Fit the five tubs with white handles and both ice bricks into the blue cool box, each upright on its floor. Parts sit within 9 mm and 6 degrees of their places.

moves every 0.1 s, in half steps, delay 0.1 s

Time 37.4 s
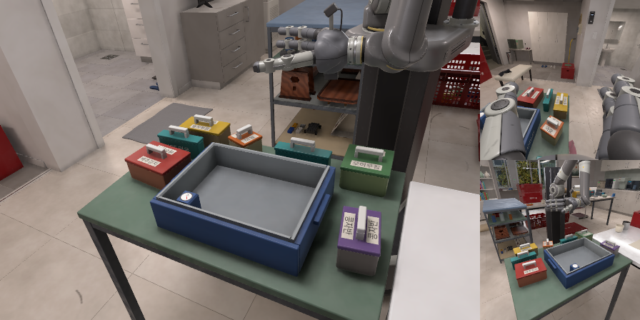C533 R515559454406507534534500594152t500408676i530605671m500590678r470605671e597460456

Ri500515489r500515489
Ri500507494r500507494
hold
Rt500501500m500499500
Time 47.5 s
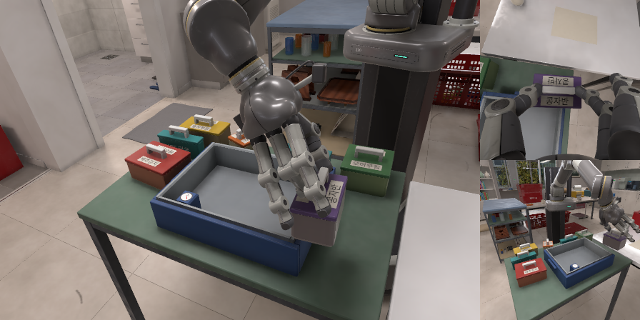C533 R524579360551580470462489408059t500456676i530598675m500538678r470598675e550489450

R449514559500506500500
R460522546500506500500
R477524528
R489524512e496510495
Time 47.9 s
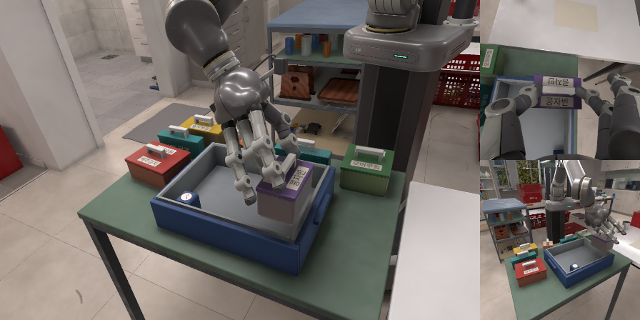C533 R512582373550580466457489411059t500456676i530595676m500538678r470595676e545486456

Rt500510498
R501502498
R499498502
hold
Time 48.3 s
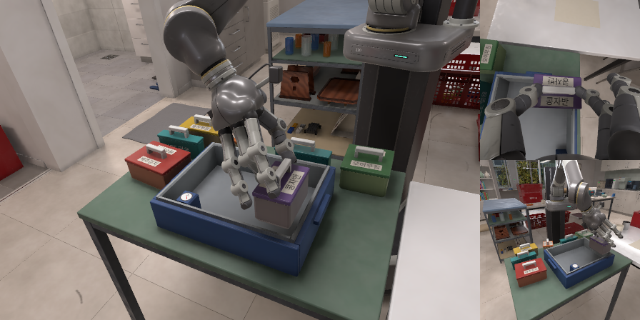C533 R511585374550580467456490411059t500456676i530595676m500538678r470595676e545488455

hold
R502502501502502501500
R502508501
R502518501502500501500
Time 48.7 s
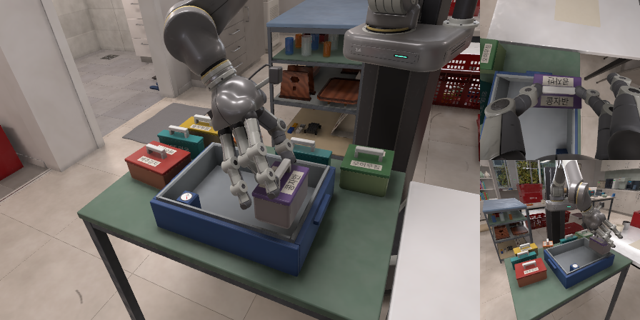C533 R511586374549581467456490411059t500456676i530595676m500538678r470595676e545488455

R502530501
R502540501
R501546503
R499548502499500502500
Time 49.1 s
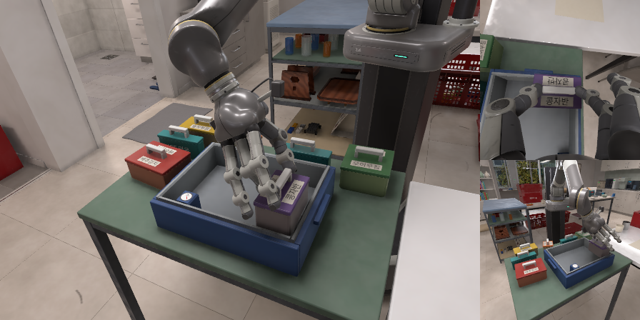C533 R511593374549581468456491411059t500456676i530595676m500538678r470595676e544491454

R499544502
R500532500
R500522500
R498512499
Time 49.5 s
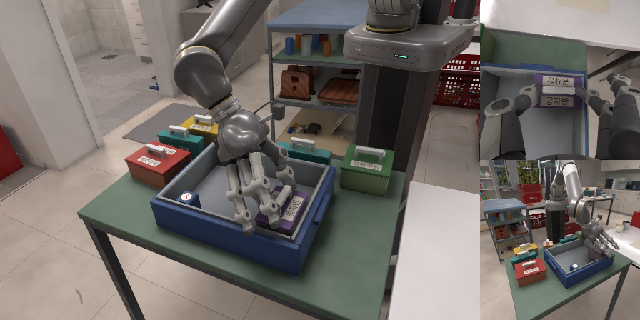C533 R511603374548581467456490411059t500456676i530595676m500538678r470595676e542495453

R500508500
hold
R502502501
hold
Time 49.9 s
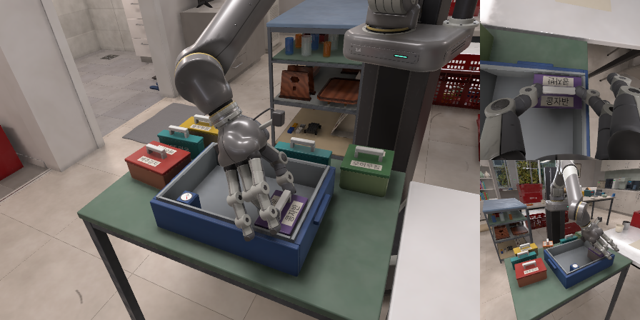C533 R511605374548581467456490411059t500457676i530595676m500539678r470595676e541497452

hold
Rt500507499m500488498
R503498499t500502500m500496500
R500488500t500499500m500501500
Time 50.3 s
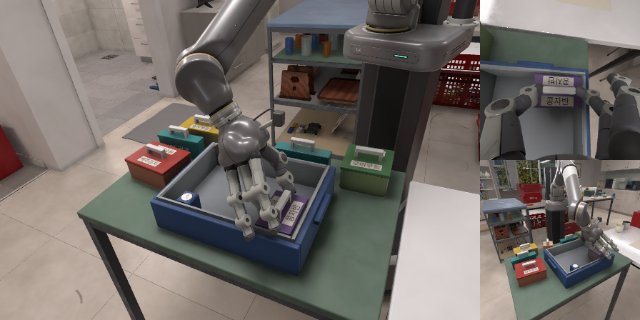C533 R511605374548581467456490411059t500457676i530595676m500539678r470595676e541497452

R498478503500502500500t500498500m500502500
R489462517500508500500t500497500m500503500
R477452531500514500500t500496500m500505500
R464452551500524500500t500488500i500514492m500513500r500514492
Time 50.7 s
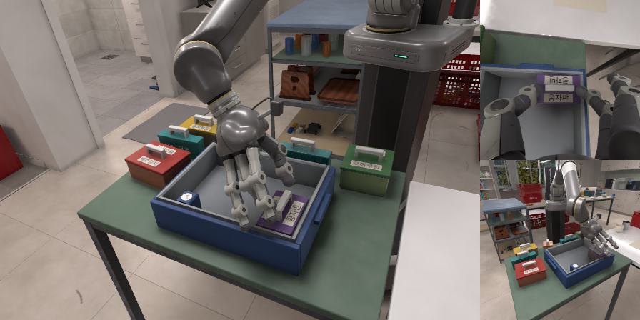C533 R509599376547581465452490413064t500454676i530595676m500542678r470595676e542493454

R453460567500532500500t500486500i500517491m500516500r500517491
R448470576501534498500t500488500i500517490r500517490e505452544
R448480576501534498500i500515490r500515490e505460539
R447488573500534500500i500513490r500513490e503466538
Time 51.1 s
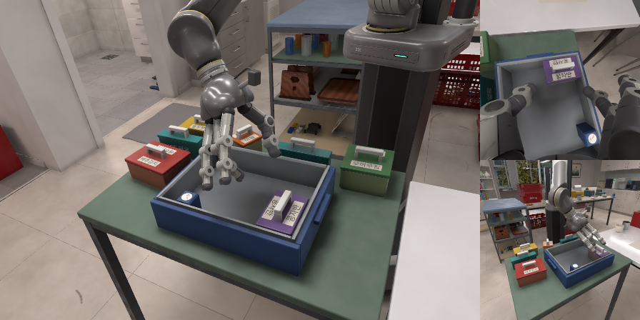C533 R499591391537581455432490427092t500442676i530612667m500557679r470612667e543481464

R449490574500536500500i500510492r500510492
R449492574500536500500i500506495r500506495
R448494576500534500500
R449494574500534500500
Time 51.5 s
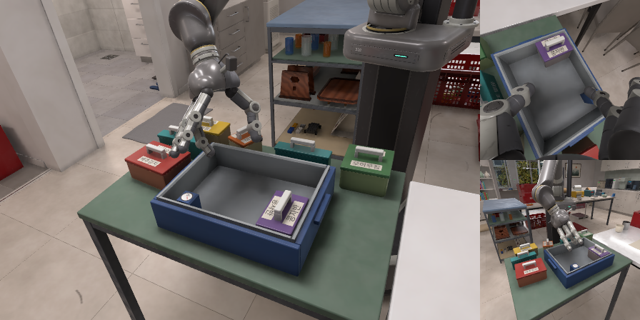C533 R487589407523581446415490448095t500440676i530623658m500558678r470623658e544474472

R449494574500536500500
R450494572500536500500
R450496572501534498500
R450498572500534500500
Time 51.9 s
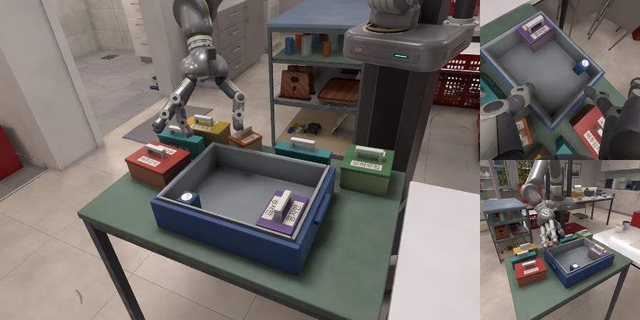C533 R475588424508581442404490474095t500440676i530624657m500558678r470624657e544470480

R450502572500536500500
R450506572500536500500e498496511
R450510572502536501500e496500509
R449512569502534501500e493502514
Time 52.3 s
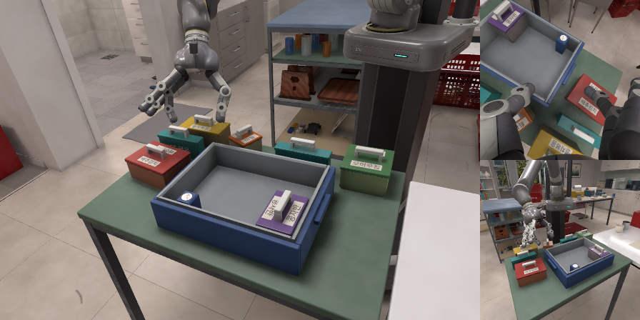C533 R463588440492581441400491501095t500440676i530624657m500558678r470624657e543468484

R450512572500536500500e488504514
R450518572500536500500e486508510
R451524571502534501500
R455532561501532503500
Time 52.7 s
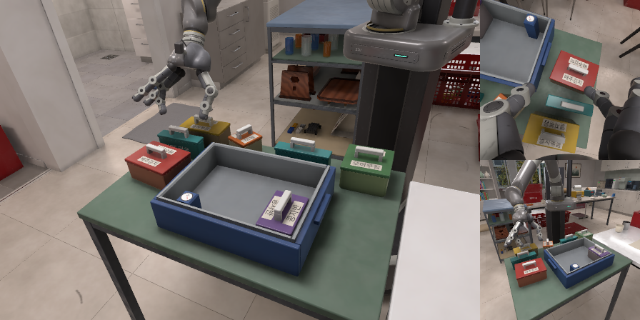C533 R451592456477581446404491528095t500440676i530624657m500558678r470624657e541469487

R463538552499528502500
R478542533500518500500
R487536516502508501500
R497522505
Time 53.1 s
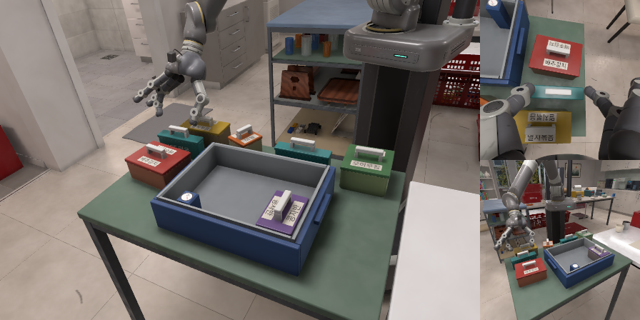C533 R444601466468581451411491544095t500440676i530624657m500558678r470624657e536474489

hold
hold
hold
hold
hold
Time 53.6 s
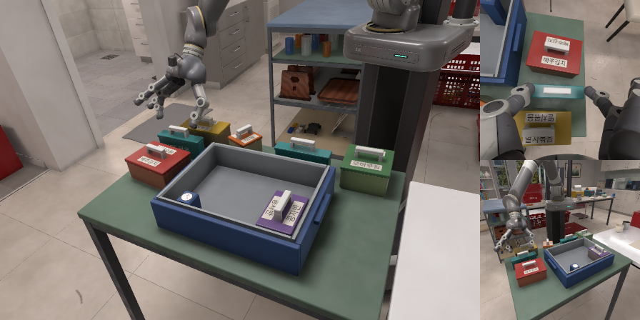C533 R444602466467581451411491544095t500440676i530624657m500558678r470624657e534475489

R498518499499498502500t500508500m500492500
R498534499499496502500t500512500m500489500
R497534501m500489500
R499522502500498500500t500509500m500488500
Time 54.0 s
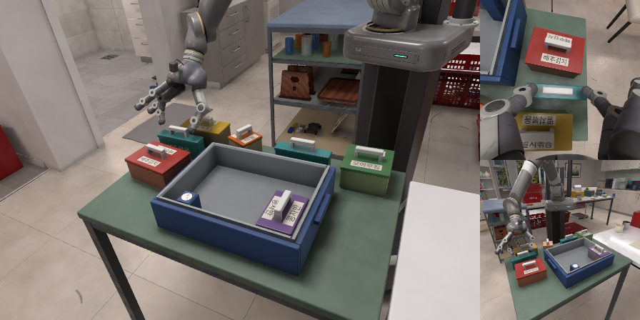C533 R443607466468580450410490543080t500447676i530624657m500550678r470624657e532478489

R500512500t500511500m500489500
R500506500t500503500m500495499
R500504500t500510499i500495504m500487497r500495504
Rt500515497i500493506m500477494r500493506
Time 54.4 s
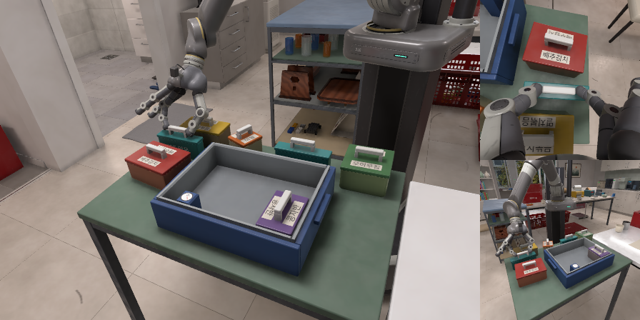C533 R443610466468580450410490542063t500454676i530624657m500540678r470624657e530480490

Rt500517497i500493506m500475494r500493506
R500498500t500519496i500492506m500474493r500492506
R501488498t500517497i500492506m500476495r500492506
R501474498t500516497i500492506m500478495r500492506
